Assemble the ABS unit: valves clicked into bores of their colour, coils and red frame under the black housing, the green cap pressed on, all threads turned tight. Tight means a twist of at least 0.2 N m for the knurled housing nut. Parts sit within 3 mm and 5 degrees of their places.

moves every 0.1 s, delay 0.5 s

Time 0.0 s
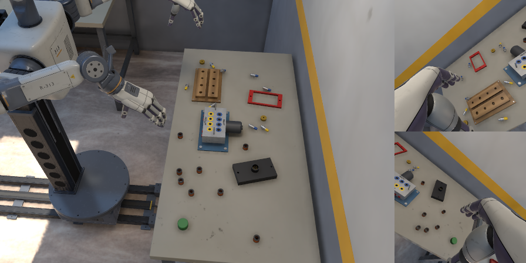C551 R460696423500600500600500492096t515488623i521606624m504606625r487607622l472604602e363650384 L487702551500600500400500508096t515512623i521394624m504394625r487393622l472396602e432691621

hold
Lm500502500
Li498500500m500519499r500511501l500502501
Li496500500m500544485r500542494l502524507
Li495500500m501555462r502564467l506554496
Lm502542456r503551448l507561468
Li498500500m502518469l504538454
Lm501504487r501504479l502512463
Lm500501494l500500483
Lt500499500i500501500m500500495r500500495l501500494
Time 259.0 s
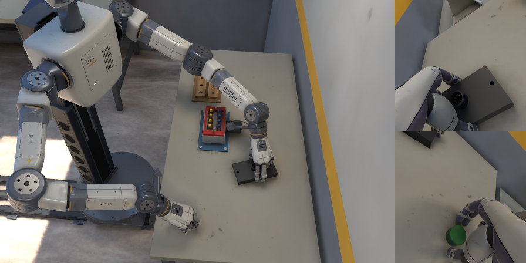C551 R488784380500600500600500492050t515515624i524579625m506579625r490540566l479539560e386709368 L555781435500600499477501597080t516498625i523402627m506405625r490460563l479461557e500722520

L473483536500480501500r500499497l500499498
L473484536500480501500
L473484536500480501500
L473484537500480501500i500506501r500499499l500499499
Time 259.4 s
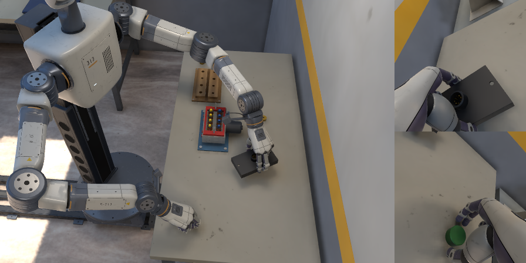C551 R488784380500600500600500492050t515515624i524579625m506579625r490540566l479539560e387708368 L553769439501600499457501590079t515499625i523403627m506405625r490460560l479461554e506715532

L473484537500480501500
L473485537501480501500e498492526
L473485536501480501500r499498499l500499499e498491522
L473485537501480501500e497493520
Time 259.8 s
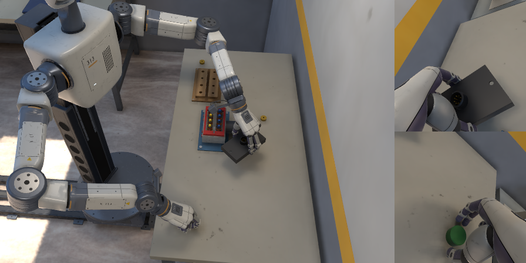C551 R488784380500600500600500492050t515515624i524579625m506579625r490540566l479539560e387708368 L542762453501600499433501575079t515499625i524404627m506405625r490460557l479460552e509711551

L473485537501480501500e497495519
L475487535501480501500e498493515
L477493532501480501500
L483504523501481501500
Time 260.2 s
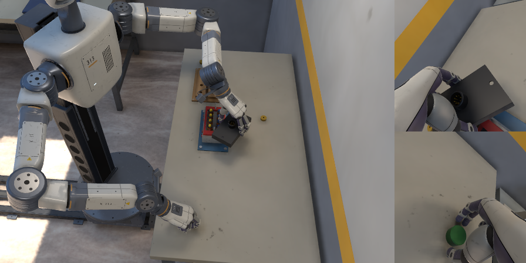C551 R488784380500600500600500492050t515515624i524579625m506579625r490540566l479539560e387708368 L532756468501600499416501554079t515499625i524404627m506405625r490459557l478459551e509709564

L491519512501483501500
L497523503501488501500
L500514500501494501500
hold
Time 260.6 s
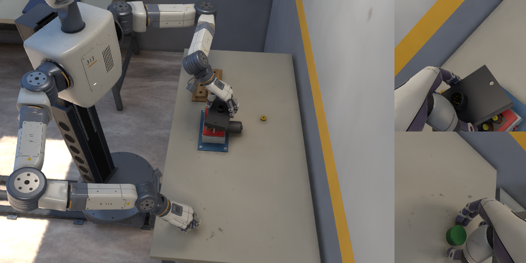C551 R488784380500600500600500492050t515515624i524579625m506579625r490540566l479539560e387708368 L521751482501600499404502528079t515499625i524404627m506405625r490457556l478458551e507706573

hold
Lt499475499
L500500500
L499503500498500499500
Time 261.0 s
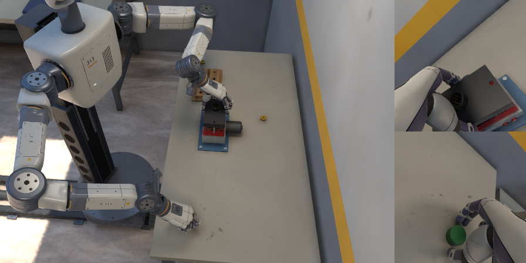C551 R488784380500600500600500492050t515515624i524579625m506579625r490540566l479539560e387708368 L518757487501600499400501509079t515499625i524404627m506405625r490457556l478458551e507709572

L499506500496500499500
L498508501
L499509501
L500512500
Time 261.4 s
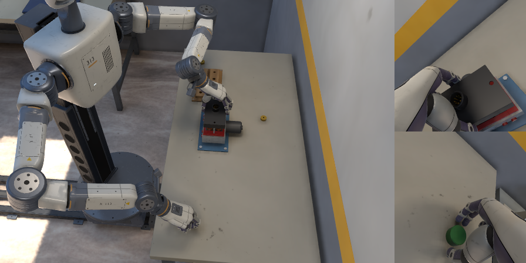C551 R488784380500600500600500492050t515515624i524579625m506579625r490540566l479539560e387708368 L518757487500600500400500508079t515499625i524404627m506405625r490457556l478458551e507710572

L501514499
L500514499
L499512500
L499509500
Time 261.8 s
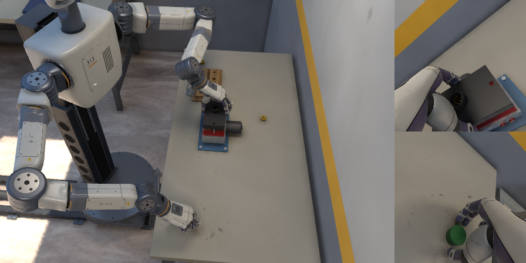C551 R488784380500600500600500492050t515515624i524579625m506579625r490540566l479539560e387708368 L517759487501600496400502508079t514498625i524404627m506405625r490457556l478458551e506711573

L500507500
L500504500
hold
hold
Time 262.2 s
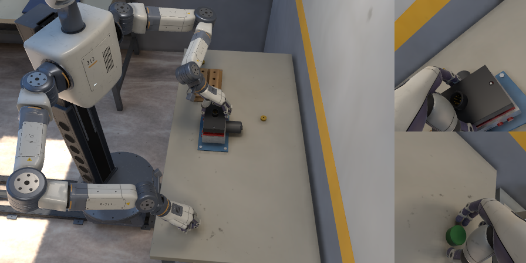C551 R488784380500600500600500492050t515515624i524579625m506579625r490540566l479539560e387708368 L518765487501600496400501508079t515498625i524404627m506405625r490457556l478458551e506714573

R500500500501500500500t500505500i500495500m500495500 Lt500481500i500504501m500513499
L500498500t500494500i500501500m500505500
Rt500505500i500495500m500495500 L500492500t500501500i500499500m500499500
R500500500499500500500t500504500i500495500m500495500 L500485500t500503500i500497499m500497500e502489501
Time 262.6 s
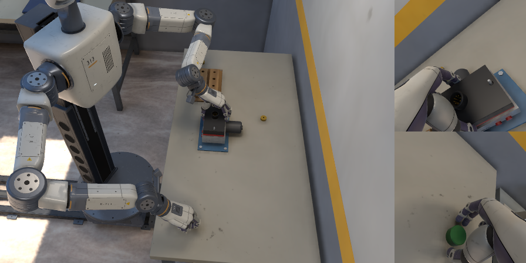C551 R488784380500600500600500492050t515515624i524579625m506579625r490540566l479539560e387708368 L517767487501600496400501508079t515498625i524404627m506405625r490457556l478458551e506715573

Rt500504500i500495500m500495500 L500479500500501499500t500504500i500497499m500495500
Rt500504500i500495500m500495500 L499478503500503500500
Rt500504500i500495500m500495500 L498482516500507500500t500505500i500499500m500497500r500501502l500501502
R500499500t500499500i500495500m501500500 L498487532500511500500t500504500m500498500r500501504l500501503
R500495501t500504499i500499499m500499499 L497496547501513500500t500503500r501503505l501502506
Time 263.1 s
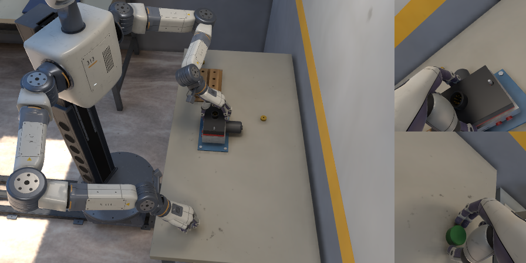C551 R488784380500600501600500492040t515519624i524574625m506574625r490540566l479539560e387708368 L518766487501600496400501508081t515500624i524403627m506404625r490457556l478458551e506715573

R500491504t501510498i499498499m500497499r500500497l500501498 L496502556501514500500i500499500r500501506l501501503
R503489512t501517497i499496499m500494498l501500497 L495507559501514500500r500500504l501502504
R507489523t501514497i499494499r500500497l501500497 L495507559500514500500t500501500r500500504l501501503
R511487537t501513497i499492499m500492498r500500497l501501497 L495507558500514501500r500500502
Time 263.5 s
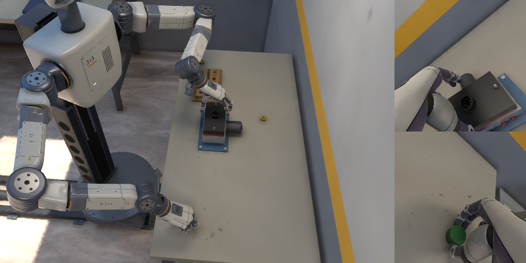C551 R488784380500600500600500492032t515522625i524569625m506569625r490540566l479539560e387708368 L517758489501600496401502512090t515505625i524400626m506399625r490457556l478458551e506710577

R514484547i499492498r500500497l501500497 L495507559500514501500r500500502l500500502
R516482554r500500497l500500498 L496507559501513500500
R516481556t501514497r500500497l500500498 L496507559501513500500r500500501
R517481557 L496507558500514500500e437478530
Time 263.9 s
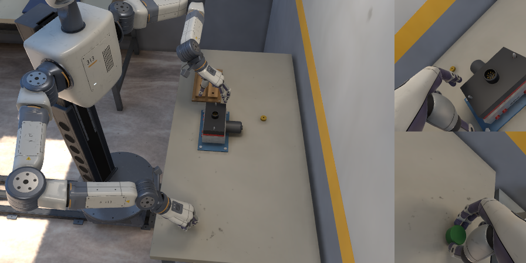C551 R488782382500600500600500492030t515524624i524569625m506569625r490540564l479539558e387707368 L516758510501600497405502531094t515507624i524398626m506398625r490459563l478460556e493706603

R516482555r500501497l500501498 L496507558500514500500
R516482556e540496515 L496506558500514500500
R516482556e542495518 L495507559501514500500
R516482555r500501499l500501499e543494521 L496506558501514500500
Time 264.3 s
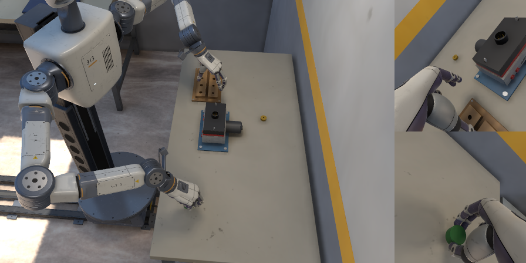C551 R493776399500600500600500492030t515524624i524568625m506569625r490540561l479539555e394708369 L514761533500600498412501548095t515508624i524398626m506398625r490459566l479461559e469698625

R516482554 L497507557501514500500
R516482555 L496507557501514500500
R516482556i499494499r499501499l500501499 L496507557500514500500e473513504
R516482556 L495510556500515500500
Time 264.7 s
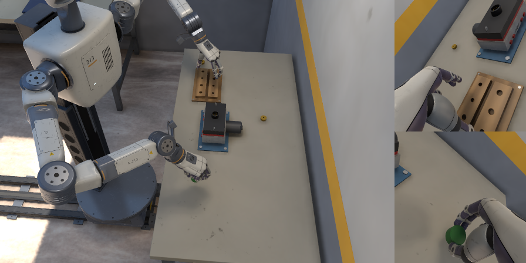C551 R499768421500600500600500492030t515524624i524568625m506569625r490541558l479540552e408708374 L511764556500600498423501564095t514508624i524398626m506398625r490460566l478461559e445689635

R516482556e540491538 L496514551500515500500
R517481556e537489539 L497522534501513500500
R516482555e534490541 L499527515501510500500
R516485555e532493545 L500522503501507500500
